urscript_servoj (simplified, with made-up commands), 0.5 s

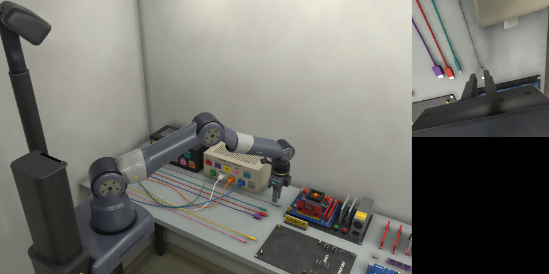R joints 38 76 34 2 71 50, 575 -390 844, 0 4 -100, 100 2 0, 19. Torso joints 543. Base. Camera -652 -841 1825, 74 47 -48, 54 -84 -1
servoj([0.6586, 1.3295, 0.6011, 0.0321, 1.2351, 0.8792])
rq_move(212)
set_torso([0.543])
set_base([0.000, 0.000, 0.0000])

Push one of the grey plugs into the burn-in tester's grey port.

servoj([0.6804, 1.4300, 0.4798, 0.0995, 1.3131, 0.8389])
set_base([0.000, 0.000, -0.0001])
